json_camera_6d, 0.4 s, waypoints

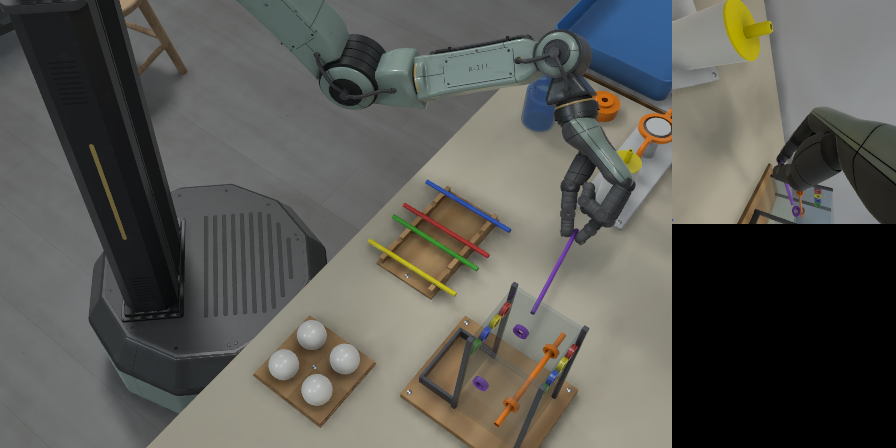R 364 9 1264, -37 91 19, 85 42 -32, 0, tips 19 44 149, 22 67 151, 8 52 85, -13 49 76. Base. Camera 1903, -1 -60 -80
{"arm": {"position": [0.364, 0.009, 1.264], "rotation": [0.369, -0.048, 0.928, 0.852, 0.416, -0.317], "gripper": 0.000, "thumb": [0.019, 0.044, 0.149], "index": [0.022, 0.067, 0.151], "middle": [0.008, 0.052, 0.085], "ring": [-0.013, 0.049, 0.076]}, "base": [0.000, 0.000, 0.000]}

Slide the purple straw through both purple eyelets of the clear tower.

{"arm": {"position": [0.392, 0.024, 1.251], "rotation": [0.458, 0.010, 0.889, 0.756, 0.522, -0.395], "gripper": 0.000, "thumb": [0.019, 0.048, 0.147], "index": [0.022, 0.064, 0.150], "middle": [0.008, 0.052, 0.085], "ring": [-0.013, 0.048, 0.077]}, "base": [0.000, 0.000, 0.000]}
